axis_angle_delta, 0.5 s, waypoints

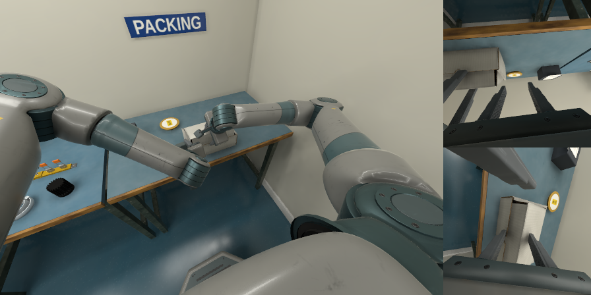R 625 -210 915, 58 1 -81, 81 1 58, 63. L 593 -58 953, 89 4 -46, -6 100 -3, 60. Base. Camera 128 -36 1411, 61 -29 -74, -43 -90 0

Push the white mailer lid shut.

right position: -1.4 0.0 -4.2; rotation: 0.65 -0.33 0.69 0.2; gripper: 6.2
left position: 0.0 0.0 0.0
base: 0.0 0.0 0.0
